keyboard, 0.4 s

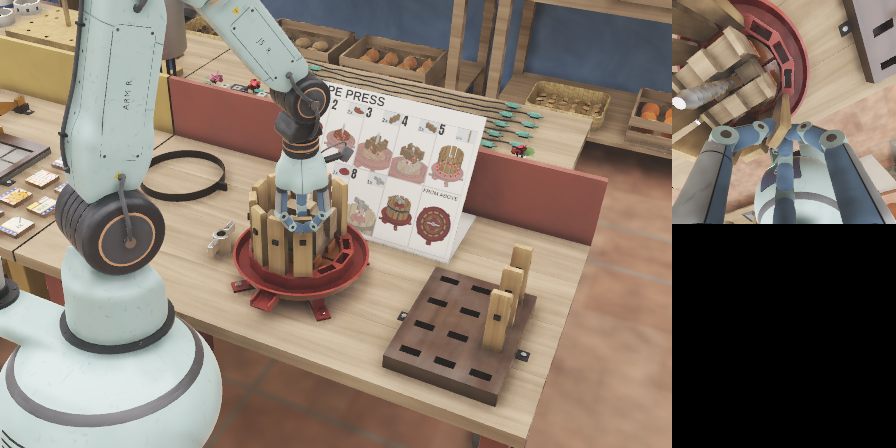R -45 756 1066, 1 100 2, 7 2 -100, 7, tips 0 -19 147, 7 5 144, -6 5 144. Base. Camera 946, 1 58 82, 100 -2 0

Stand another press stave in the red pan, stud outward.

> f6 x7 thumb 0 -5 4 index 0 7 3 middle 0 8 3
